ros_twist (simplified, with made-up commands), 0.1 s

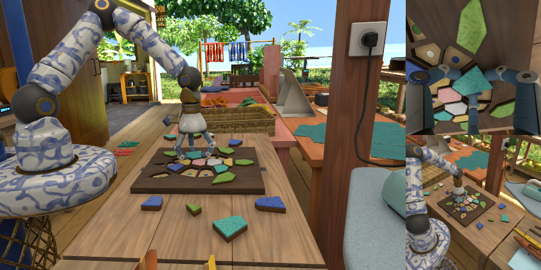R 459 149 18, 1 -1 -100, 70 71 0, 46, tips 0 -32 133, 26 15 132, -27 15 133. Base. Camera 578 -705 348, -10 95 -28, 100 9 -4

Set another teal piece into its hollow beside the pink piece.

twist: {linear: {x: 0.000, y: 0.000, z: 0.000}, angular: {x: 0.00, y: 0.00, z: 0.00}}
gripper: {position: 0.047}
thumb: {thumb_x: 0.000, thumb_y: -0.017, thumb_z: 0.015}
index: {index_x: 0.021, index_y: 0.016, index_z: 0.002}
middle: {middle_x: -0.027, middle_y: 0.020, middle_z: 0.001}
cmd_vel: {linear: {x: 0.000, y: 0.000}, angular: {z: 0.00}}
